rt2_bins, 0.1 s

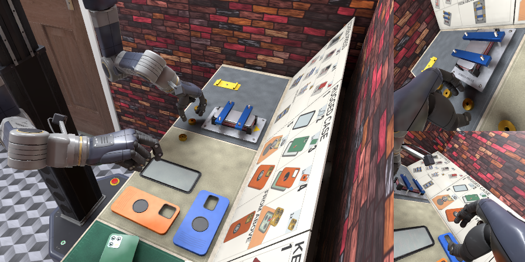R 437 -140 143, 39 35 -85, 63 56 53, 37, tips 15 20 125, 24 73 125, 6 73 125, -10 40 66, -21 39 59. L 397 172 39, 0 0 -100, -51 -86 0, 41, tips 15 -19 125, 24 -75 125, 6 -75 126, -10 -40 66, -21 -39 60. Base. Camera 755 -508 635, -34 67 -66, 91 42 -3

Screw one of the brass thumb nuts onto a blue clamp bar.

0 128 128 128 128 128 128 156 128 128 128 128 128 128 128 128 128 128 128 128 128 128 128 128 128 123 128 128 128 146 128 128 128 128 128 128 128 128 128 128 128 128 128 128 128 128 128 128
